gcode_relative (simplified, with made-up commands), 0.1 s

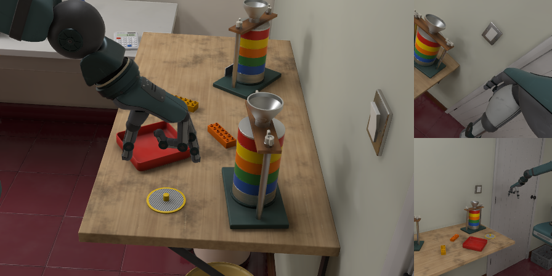R 481 104 324, -1 0 -100, 98 20 0, 63, tips 15 -6 124, 16 100 125, 6 44 74. Base. Camera 654 -562 815, -13 82 -55, 98 19 5

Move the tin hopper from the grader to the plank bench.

G91 G1 X9.1 Y21.3 Z0.3 A0.1 B-0.1 C2.2 S63.5
